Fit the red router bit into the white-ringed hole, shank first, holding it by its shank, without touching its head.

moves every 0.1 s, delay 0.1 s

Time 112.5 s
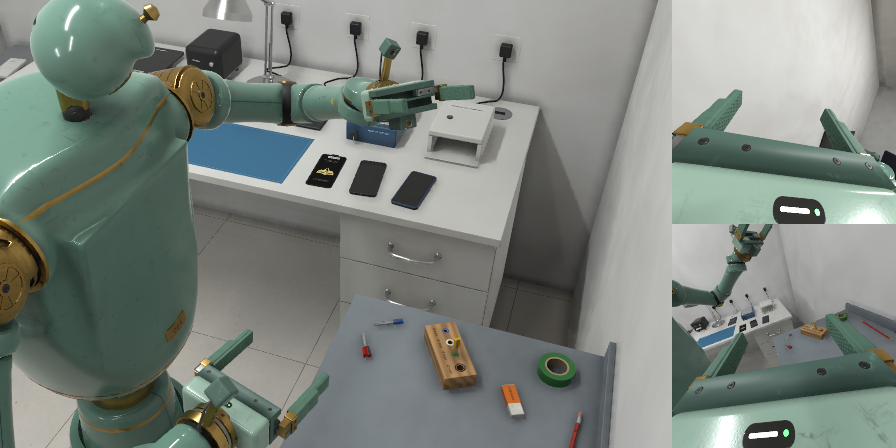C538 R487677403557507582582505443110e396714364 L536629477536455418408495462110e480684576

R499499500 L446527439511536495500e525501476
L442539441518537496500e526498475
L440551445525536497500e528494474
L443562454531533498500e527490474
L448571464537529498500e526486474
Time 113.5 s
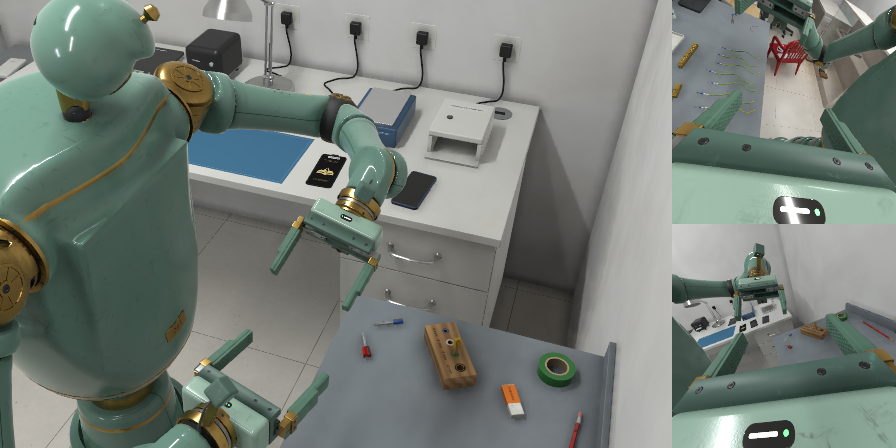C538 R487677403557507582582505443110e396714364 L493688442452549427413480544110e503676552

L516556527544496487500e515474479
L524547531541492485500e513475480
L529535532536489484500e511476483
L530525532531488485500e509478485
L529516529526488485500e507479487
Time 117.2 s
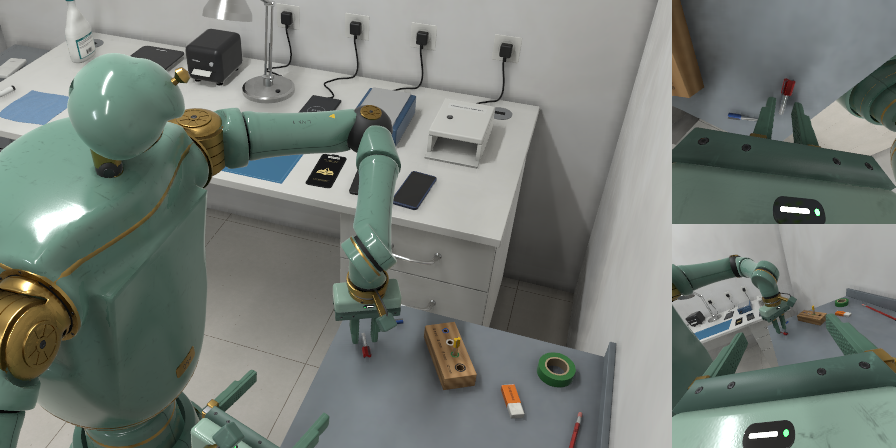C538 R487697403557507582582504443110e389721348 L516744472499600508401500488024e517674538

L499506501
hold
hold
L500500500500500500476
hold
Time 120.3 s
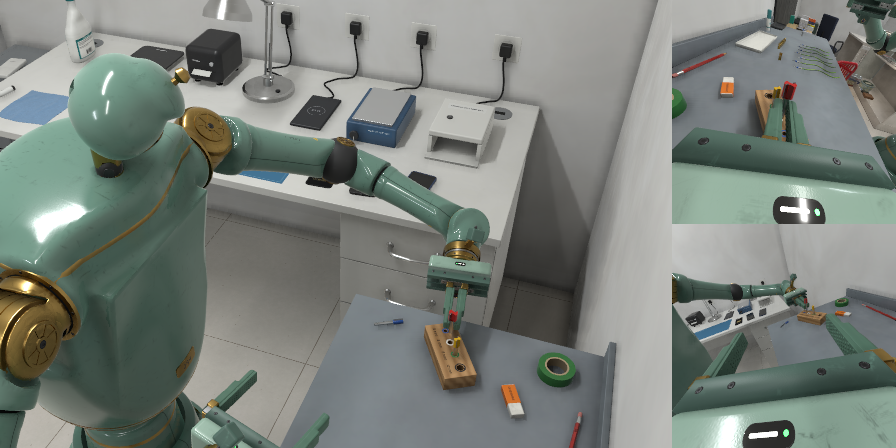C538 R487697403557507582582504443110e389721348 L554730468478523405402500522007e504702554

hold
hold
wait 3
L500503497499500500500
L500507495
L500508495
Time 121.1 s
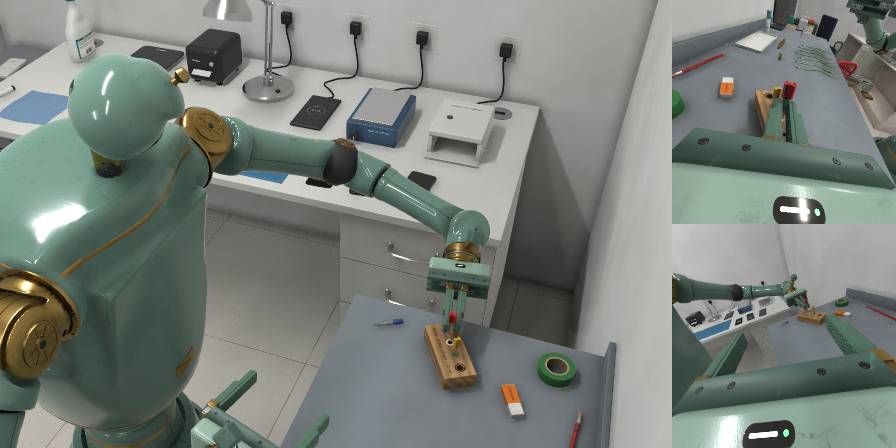C538 R487697403557507582582504443110e389721348 L554732467478522405403500522007e504703552

L499506497
L499504499
L499503500
L500503501497500500500
L500504501494500501500
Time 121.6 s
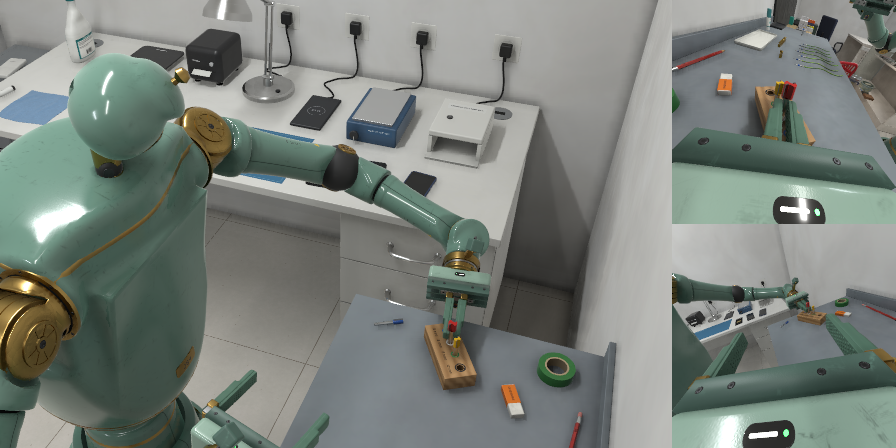C538 R487697403557507582582504443110e389721348 L553735466478521405403500522007e504705551

L500504501494500502500
L500504500495500501500
L500503500
L499502500
hold
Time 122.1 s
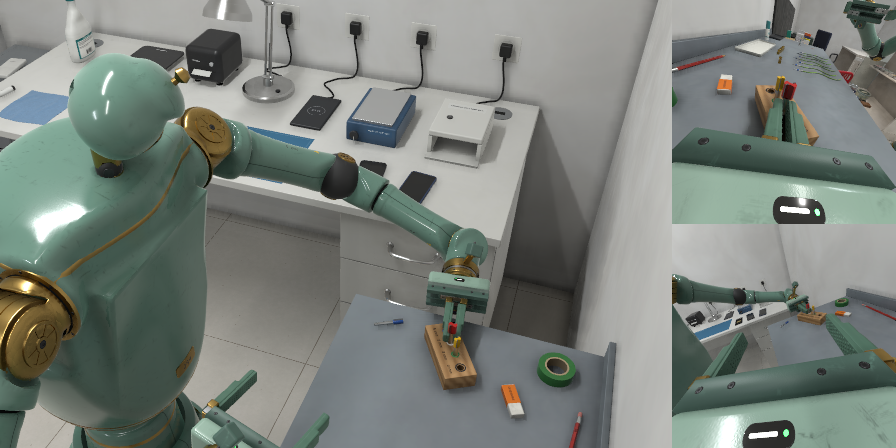C538 R487697403557507582582504443110e389721348 L554736466478513403403501522007e504708548

hold
L499502500501501500527
hold
hold
hold
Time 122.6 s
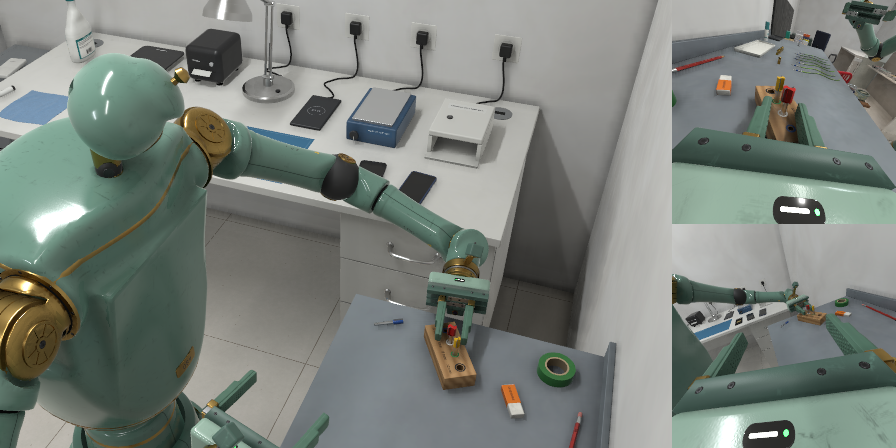C538 R486697403557507582582504443110e389721348 L554736466477513403403501523034e504708548

L500501502
L501497506
L503493514501500500511
L505488524502500499500
L507482533504500499528
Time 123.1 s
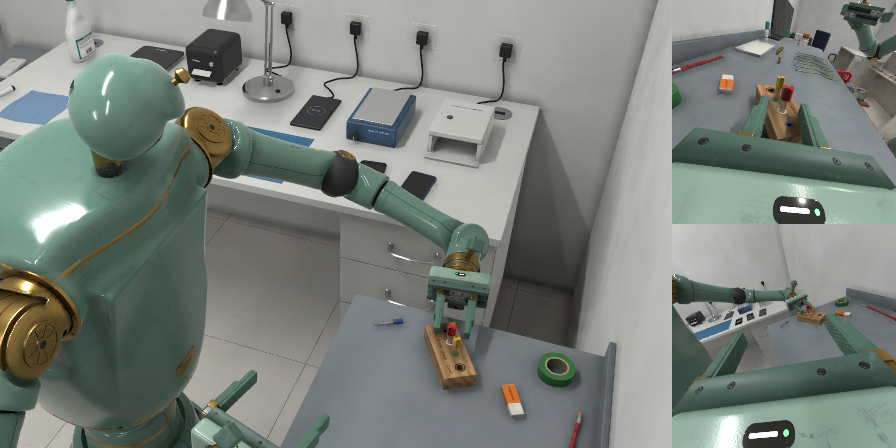C538 R487697403557507582582505443110e389721348 L555734472478514404403501523045e504705551

L508476536506500499500
L508474533506500499520
L506473528506500498500
L504478519
L502484511503500499500
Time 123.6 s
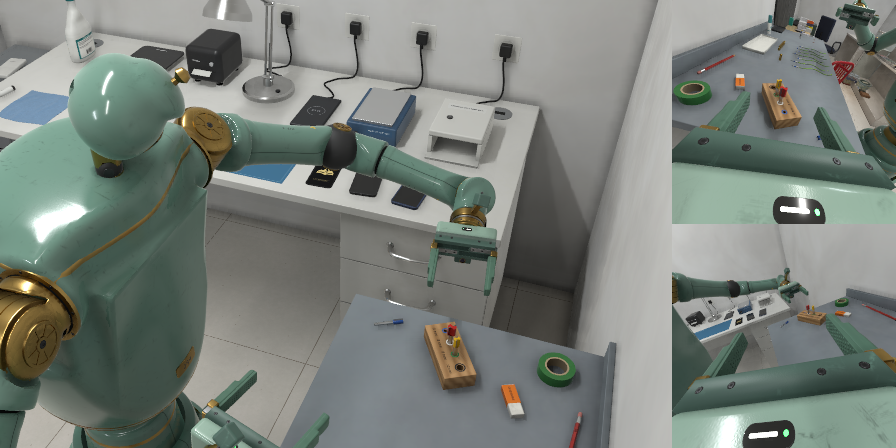C538 R487697403557507582582504443110e389721348 L558721487478524405403501522090e503695561

L501491505
L500496502
hold
hold
hold
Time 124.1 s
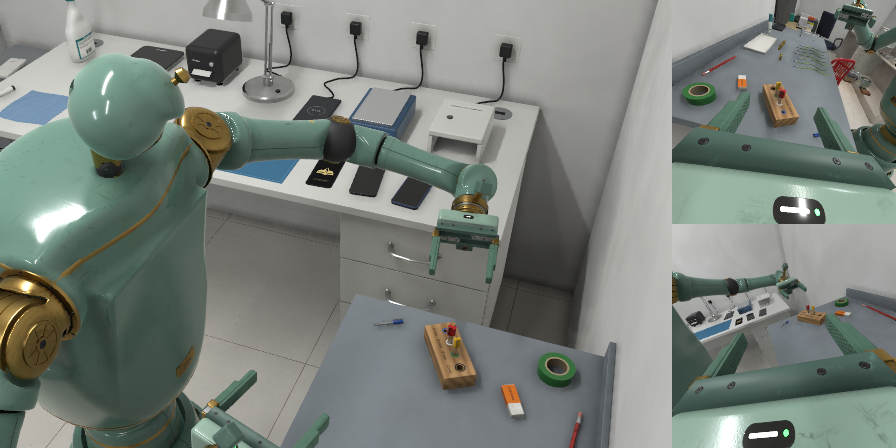C538 R487697403557507582582505443110e389721348 L559719488479526406403501522090e503694562

hold
hold
hold
hold
hold
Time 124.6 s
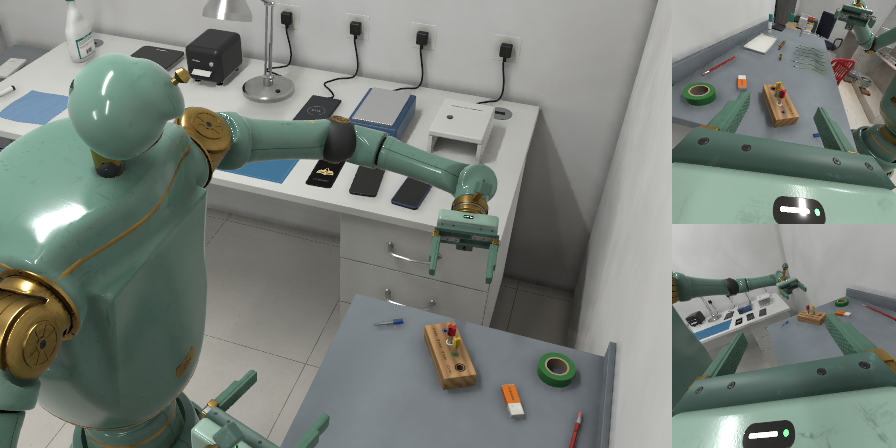C538 R487697403557507582582504443110e389721348 L559719488479525406403501522090e503694562

done
